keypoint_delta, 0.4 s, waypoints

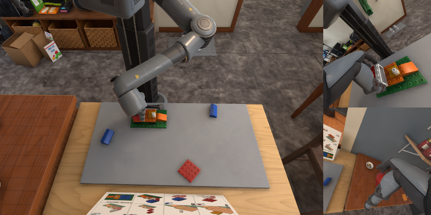R -420 266 484, 0 100 0, -45 0 -90, 96, tips 17 -13 122, 29 106 123, 6 107 125, -18 107 121. L -98 668 458, -1 100 -1, 15 0 -99, 37, tips 17 -10 123, 27 -82 125, 6 -45 63, -14 -42 57. Base. Camera 743, -1 81 58, 100 2 0

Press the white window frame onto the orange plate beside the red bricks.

R501501495500500502500501502t500500500 L500518499498501517502499487t503463492i497537490m500500500r500500500 B500500500
